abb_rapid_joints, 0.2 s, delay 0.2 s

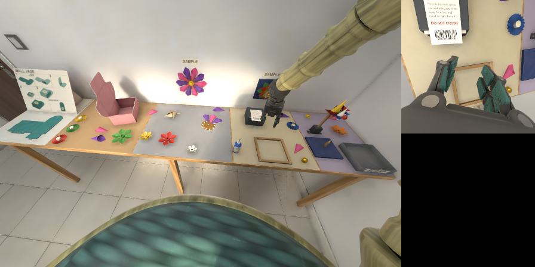R joints 139 4 8 105 -40 -30 52, 774 -225 920, 18 -18 -97, -26 -96 13, 53. Torso joints 602. Base. Camera 126 19 1449, 65 16 -75, 25 -97 0
MoveAbsJ [139.0,4.2,7.8,105.5,-40.3,-30.2,51.6], vmax, fine, tool0;
g_MoveTo 53.5;
Set_torso [602.4];
Set_base [0.0,0.0,0.0];

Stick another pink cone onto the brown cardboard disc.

MoveAbsJ [138.8,5.4,-2.9,107.2,-40.6,-22.0,55.7], vmax, fine, tool0;
Set_torso [603.3];
